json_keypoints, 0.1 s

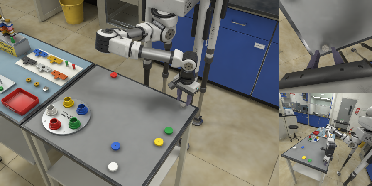R 486 252 37, 0 1 -100, -19 -98 -1, 40. Base. Camera 1393 579 972, -62 -39 -69, -53 85 0
{"arm": {"points": [485.8, 251.8, 157.1, 491.7, 281.9, 37.3, 480.5, 223.0, 37.0]}, "base": [0.0, 0.0, 0.000]}

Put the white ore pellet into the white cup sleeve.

{"arm": {"points": [485.9, 251.7, 144.5, 491.8, 281.7, 24.6, 480.6, 222.8, 24.3]}, "base": [0.0, 0.2, 0.000]}
